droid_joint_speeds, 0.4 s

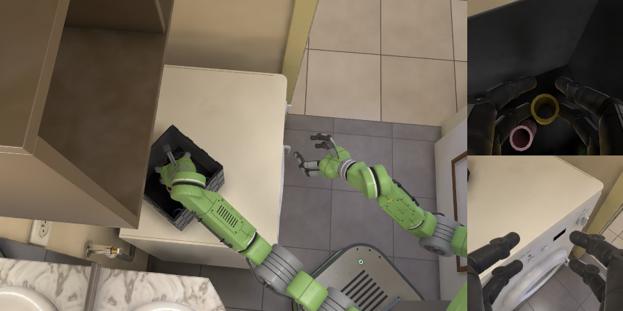R joints -24 -29 67 94 135 99 -106, 551 -57 946, 77 7 -64, 9 -100 0, 55, tips 18 -36 147, 18 35 147, -18 36 147, -18 -36 146. L joints 11 37 41 38 159 102 -143, 774 279 952, 55 -9 -83, -21 -98 -4, 21, tips 18 19 146, 18 -18 146, -18 -21 147, -18 21 147. Torso joints 604. Camera 360 377 2234, 24 -19 -95, -64 -77 -1

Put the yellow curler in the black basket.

[0.00, 0.00, 0.00, 0.00, 0.00, 0.00, 0.00, 0.56, 0.000, 0.000, 0.000, 0.000, 0.000, 0.000, 0.000, 0.000, 0.000, 0.000, 0.000, 0.000, -0.01, 0.02, -0.15, -0.03, 0.09, -0.20, 0.06, 0.83, 0.000, 0.000, 0.000, 0.000, 0.000, 0.000, 0.000, 0.003, 0.001, 0.000, -0.006, -0.003, 0.000]
